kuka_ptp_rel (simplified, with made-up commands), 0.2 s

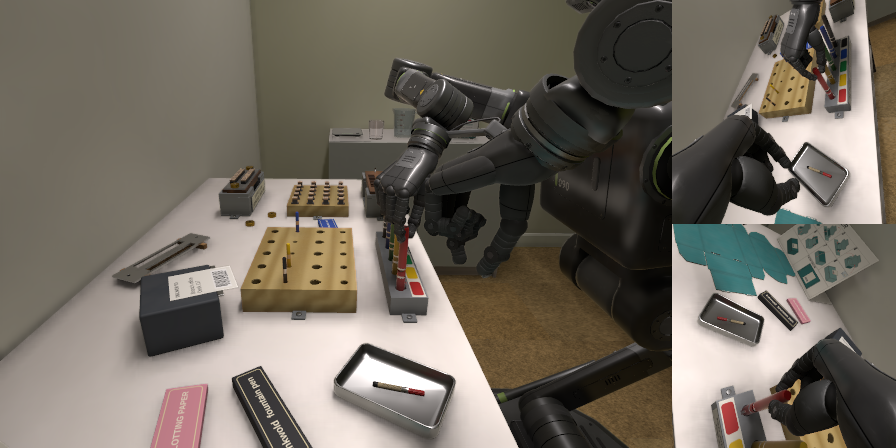R joints 114 23 -95 120 69 -62 62, 410 59 144, 1 1 -100, 71 71 1, 2, tips 16 35 124, 16 59 126, 7 45 63, -10 43 56, -22 42 51. L joints 80 83 -43 120 112 -79 -14, 386 298 223, 0 0 -100, -58 81 0, 5, tips 16 -32 124, 16 -62 125, 7 -43 75, -10 -40 66, -22 -39 60. Torso joints 180. Base. Camera 522 641 402, 1 -92 -39, -100 -1 1

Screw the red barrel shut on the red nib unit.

R: PTP_REL {A1 1.47, A2 -6.59, A3 0.03, A4 -0.61, A5 -1.61, A6 -14.72, A7 23.87}
R: GRIP(0.0)
R: SET_thumb({thumb_x -0.8, thumb_y -1.0, thumb_z 0.0})
R: SET_index({index_x -0.3, index_y 1.0, index_z 0.2})
L: PTP_REL {A1 -0.02, A2 -0.02, A3 -0.02, A4 0.06, A5 -0.05, A6 0.03, A7 0.06}
L: GRIP(5.6)
